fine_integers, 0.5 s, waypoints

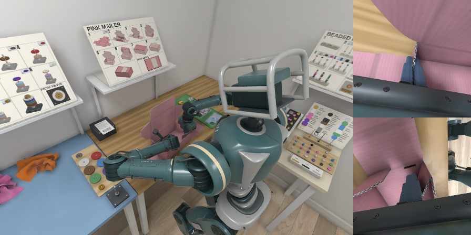R 399 -70 847, -1 1 -100, -100 -7 1, 0. L 447 141 855, 73 4 -68, 7 -100 1, 2. Base. Camera -138 529 1663, 55 -52 -65, -65 -76 5
39870,-7014,84669,22906,-21436,-211,0,44689,14096,85544,-28637,-981,-12388,209,0,0,0

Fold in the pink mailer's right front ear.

37339,-4301,84629,22903,-21455,-220,0,44635,14099,85053,-28668,-991,-12413,0,10,2,0
